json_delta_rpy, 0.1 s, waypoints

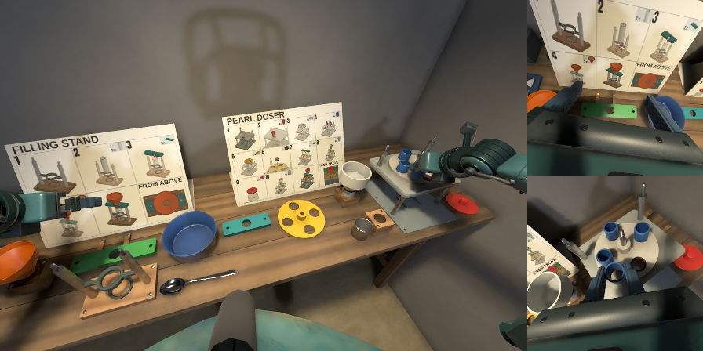R 544 -513 177, 69 -19 -70, -27 -96 -1, 32. L 451 382 225, 70 4 -71, 5 -100 -1, 110. Base. Camera 112 -8 578, 74 -7 -67, -10 -99 0

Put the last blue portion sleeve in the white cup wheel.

{"right": {"position": {"x": 9.5, "y": -48.6, "z": -1.8}, "rotation": {"roll": -0.3, "pitch": 0.1, "yaw": -4.3}, "grip": 0.19}, "left": {"position": {"x": -0.2, "y": 0.2, "z": 0.1}, "rotation": {"roll": 0.1, "pitch": -0.2, "yaw": -0.5}}, "base": {"forward": 0.0, "left": -0.3, "turn_left": 0.0}}
